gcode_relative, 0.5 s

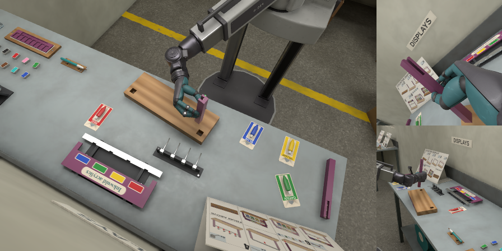R 667 -46 187, 17 98 -9, 98 -18 -8, 17, tips 15 31 122, 21 63 123, 4 62 123, -13 60 119, -28 59 108. Base. Camera 1036 84 820, -42 -19 -89, -49 87 5

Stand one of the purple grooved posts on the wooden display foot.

G91 G1 X-2.2 Y16.4 Z-16.1 A3.9 B-6.9 C4.3 S2.1
M100 (middle) -0.1 -1.1 -0.8
